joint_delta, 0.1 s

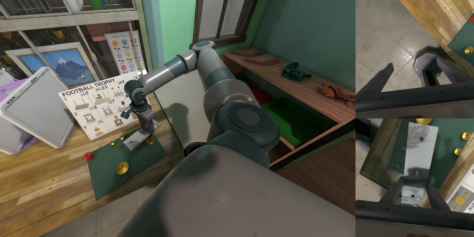R joints 88 59 -102 130 -101 80 -13, 458 -286 165, 0 0 -100, 100 -9 1, 64. L joints 108 72 -83 131 -70 104 -96, 410 366 395, 0 0 -100, 37 -93 0, 128. Torso joints 851. Base. Head -55 50. Camera 100 -63 713, 37 -53 -76, -82 -57 0

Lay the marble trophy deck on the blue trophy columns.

R511642497545509506415490 L499500499501499499500500 B500500500
